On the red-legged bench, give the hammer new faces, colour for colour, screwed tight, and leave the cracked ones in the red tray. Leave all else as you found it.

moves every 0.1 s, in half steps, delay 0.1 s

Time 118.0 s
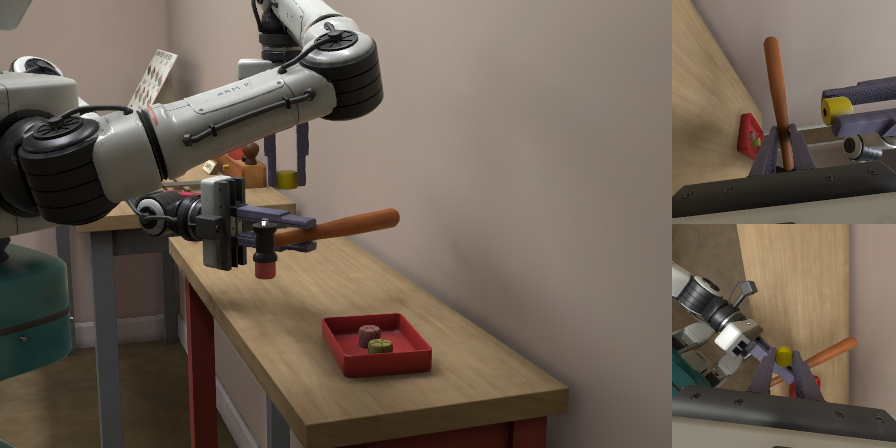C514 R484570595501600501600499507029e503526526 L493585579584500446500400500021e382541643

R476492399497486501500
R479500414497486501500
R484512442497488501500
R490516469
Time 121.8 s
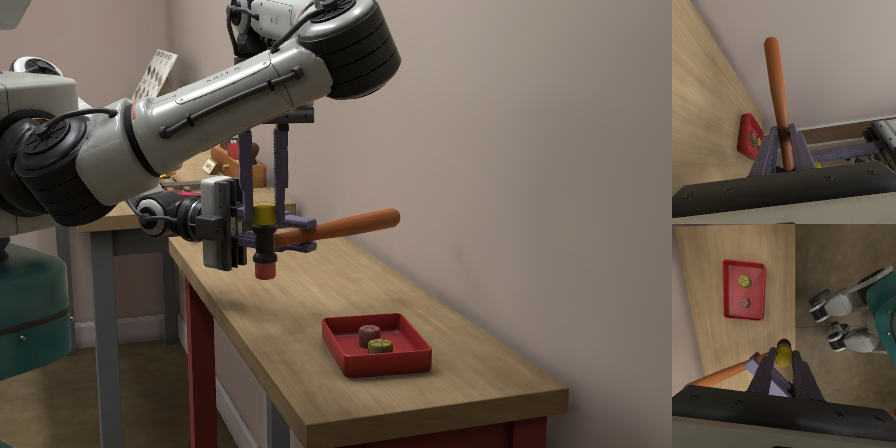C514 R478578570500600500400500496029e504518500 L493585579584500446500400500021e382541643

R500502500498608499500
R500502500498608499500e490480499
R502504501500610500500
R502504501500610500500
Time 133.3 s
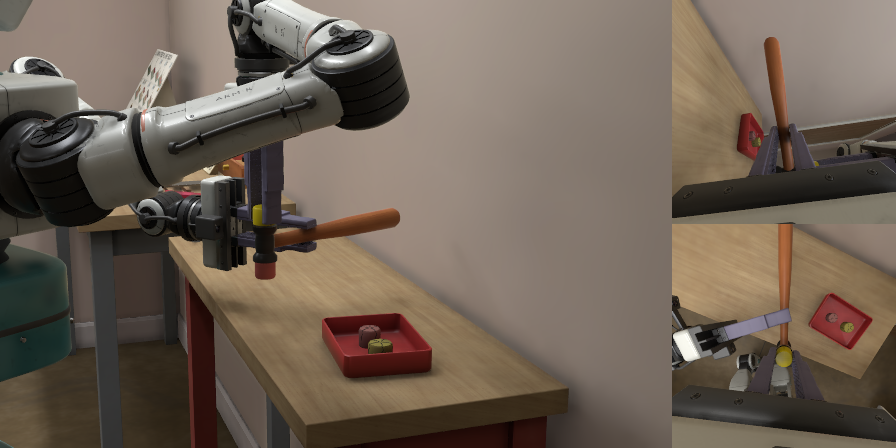C514 R478578569500600500547500412029e507526502 L493585579584500446500400500021e382541643

R500500500500610500500
R500500500500612500500e494482494
R500500500500612500500
R500500500500610500500
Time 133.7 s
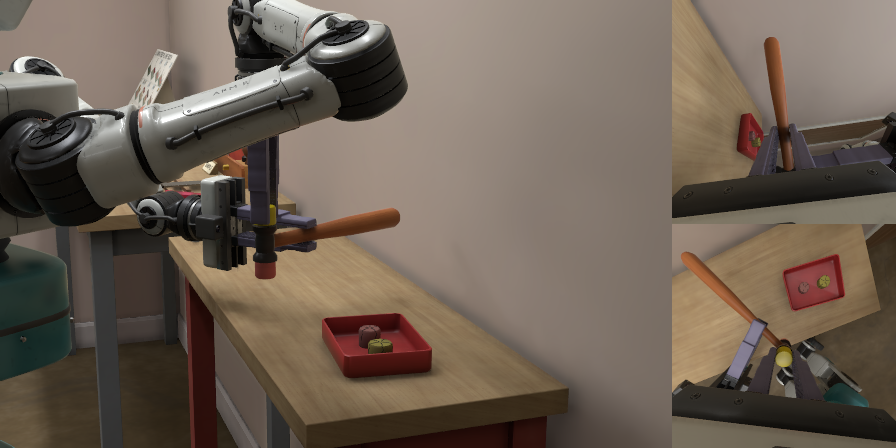C514 R478578569500600500468500405029e506523501 L493585579584500446500400500021e382541643

R500500500500610500500e492484497
R500500500498610499500
R500500500498610499500e491480495
R500500500500610500500
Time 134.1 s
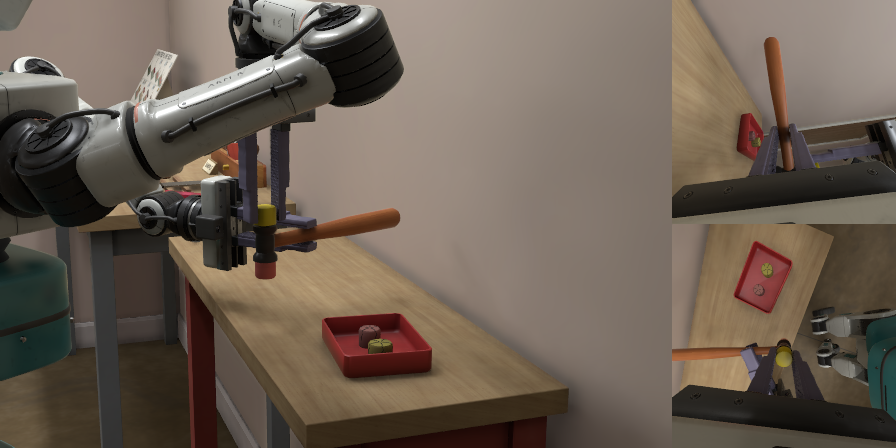C514 R478578569499600500408499460029e505520500 L493585579584500446500400500021e382541643

R500500500501612498500
R500500500498612499500e491478497
R500500500498610499500
R500500500498610499500
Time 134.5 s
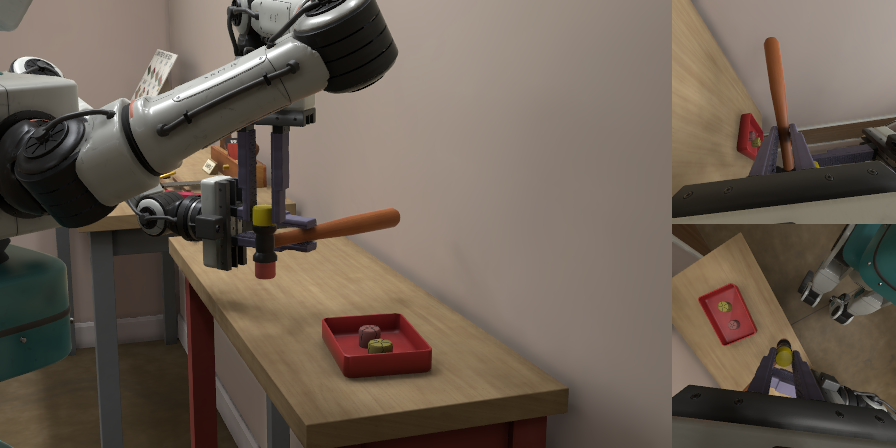C514 R478578569499600500409500542029e503516499 L493585579584500446500400500021e382541643

R500500500498610499500
R500500500500612500500e487476495
R500500500500612500500
R500500500498610499500
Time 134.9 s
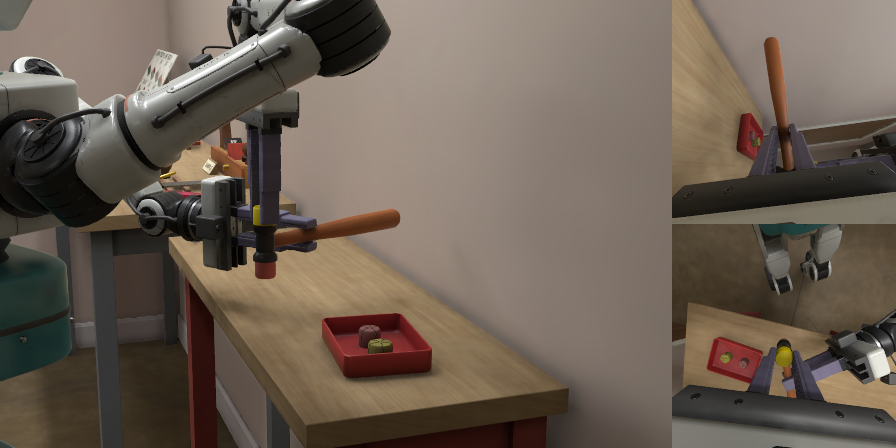C514 R478578569500600500471500596029e501511498 L493585579584500446500400500021e382541643

R500500500498610499500
R500500500500610500500e482474496
R500500500500602500500
R500500500500564500500
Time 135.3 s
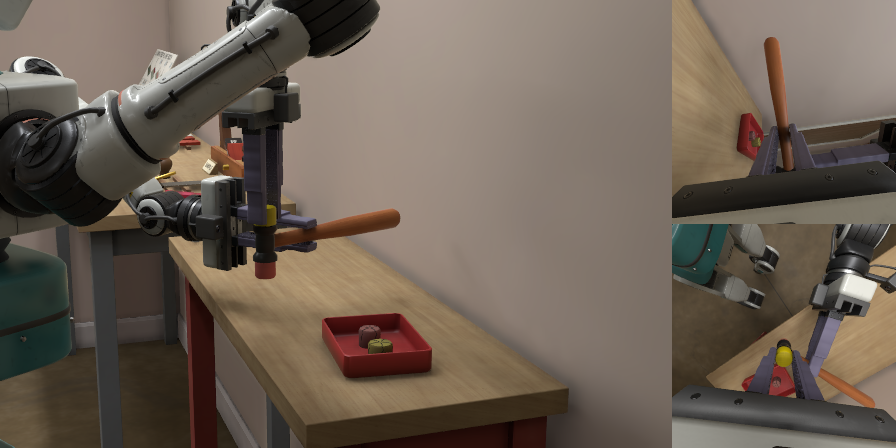C514 R478578569500600500551500586029e498507497 L493585579584500446500400500021e382541643

R500500500500524500500
hold
hold
R500500500500498500510
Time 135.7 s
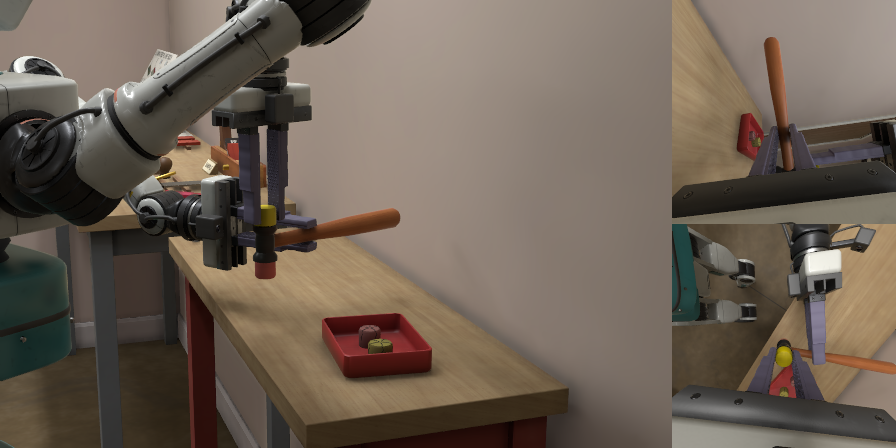C514 R478578569500600500574500567029e496505497 L493585579584500446500400500021e382541643

hold
hold
hold
R500500500500492500500
